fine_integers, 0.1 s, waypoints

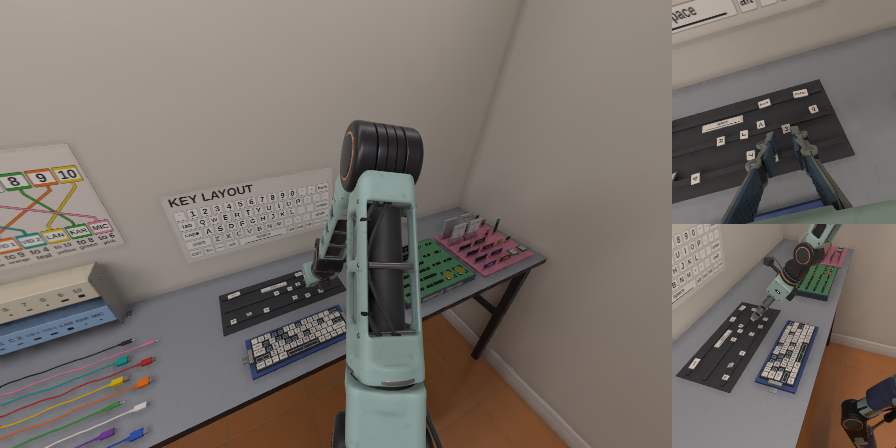R 550 -208 55, 55 -12 -83, -18 -98 2, 25. Camera -7 84 716, 68 -47 -56, -57 -82 0
55026,-20848,5525,29223,-2615,8904,2532

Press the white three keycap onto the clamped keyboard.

55588,-21132,5191,29061,-2586,9389,2532
